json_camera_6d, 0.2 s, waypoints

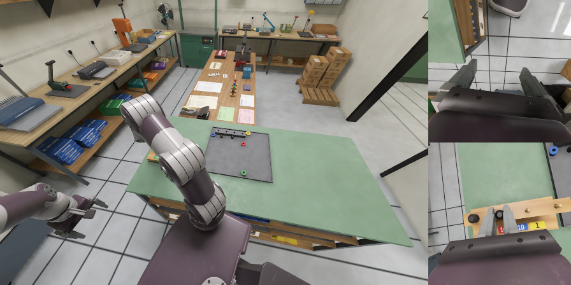R -290 -19 839, 11 8 99, 98 15 -12, 20. L -452 286 530, 0 64 77, -32 73 -61, 94. Base. Head -65 50. Camera 803, 0 -64 -77
{"right": {"position": [-0.290, -0.019, 0.839], "rotation": [0.158, -0.986, 0.061, 0.981, 0.150, -0.120], "gripper": 0.020}, "left": {"position": [-0.452, 0.286, 0.530], "rotation": [0.947, 0.245, -0.206, -0.321, 0.729, -0.605], "gripper": 0.094}, "base": [0.000, 0.000, 0.000], "head": [-1.131, 0.873]}

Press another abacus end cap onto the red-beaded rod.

{"right": {"position": [-0.289, -0.016, 0.844], "rotation": [0.163, -0.983, 0.080, 0.980, 0.152, -0.131], "gripper": 0.000}, "left": {"position": [-0.453, 0.285, 0.531], "rotation": [0.944, 0.249, -0.214, -0.329, 0.720, -0.611], "gripper": 0.094}, "base": [0.000, 0.000, 0.001], "head": [-1.120, 0.874]}
